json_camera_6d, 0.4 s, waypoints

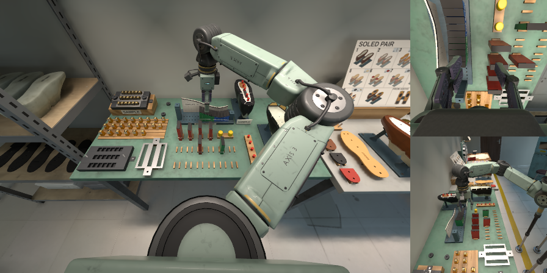R 7 -148 614, 0 63 78, 1 78 -63, 63. Base. Head 1 50. Camera 543, 0 -64 -77
{"arm": {"position": [0.007, -0.148, 0.614], "rotation": [1.000, -0.005, 0.006, 0.008, 0.775, -0.631], "gripper": 0.063}, "base": [0.000, 0.000, 0.000], "head": [0.020, 0.878]}

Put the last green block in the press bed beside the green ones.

{"arm": {"position": [0.065, -0.043, 0.558], "rotation": [1.000, -0.004, 0.006, 0.007, 0.770, -0.638], "gripper": 0.063}, "base": [0.000, 0.000, 0.000], "head": [0.021, 0.878]}
